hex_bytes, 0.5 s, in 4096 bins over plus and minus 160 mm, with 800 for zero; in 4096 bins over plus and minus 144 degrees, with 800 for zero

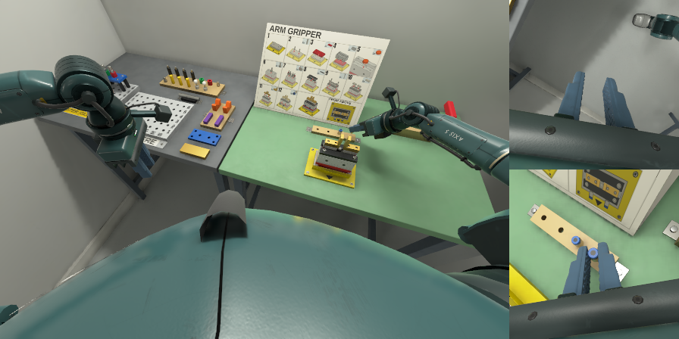R 357 503 532, -33 75 57, 88 3 47, 11. L -249 378 272, 0 100 0, 11 0 -99, 24. Base. Head -6 55. Camera 560, 0 82 57, 100 0 0

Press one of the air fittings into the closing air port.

A6C6D33E69886BF686FFF800800800800800800C7F800800800800800
